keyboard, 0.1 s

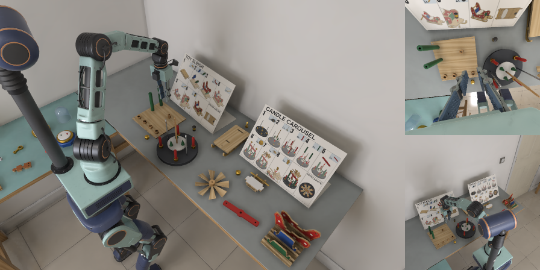R -190 926 1147, 1 100 -1, 80 -2 -60, 28. Base. Camera 1148, 0 73 69, 100 0 0

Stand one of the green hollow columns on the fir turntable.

> a15 r3 w19 e1 z8
